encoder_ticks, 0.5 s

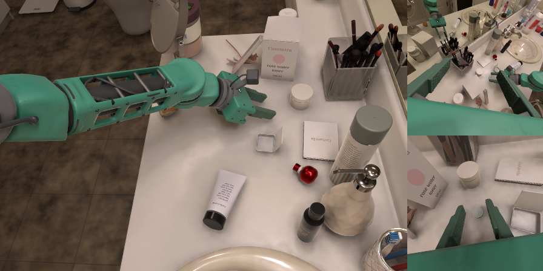R joints -51 -6 49 15 109 30 75, 437 152 24, 72 26 -65, 34 -94 0, 44. L joints 35 -7 34 82 101 -126 146, 487 332 328, 47 -67 -57, -84 -54 -5, 104. Torso joints 485. Base. Camera 385 -345 642, -13 55 -82, 99 6 -11
1470,1977,2604,2219,3288,2386,2896,44,2444,1969,2430,2986,3195,620,3714,104,485,0,0,2048

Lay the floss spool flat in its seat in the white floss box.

1470,1992,2594,2210,3290,2387,2894,44,2444,1969,2429,2986,3196,619,3714,104,485,0,0,2048
